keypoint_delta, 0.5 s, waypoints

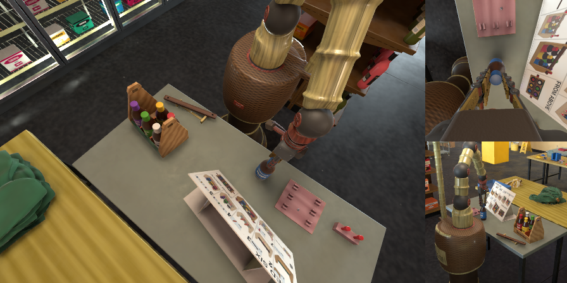R 264 646 248, 0 100 1, -64 1 -77, 29. Base. Camera 812, 6 89 44, 100 -6 0

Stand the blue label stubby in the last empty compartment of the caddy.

R469460530484500478520500522 B500500500
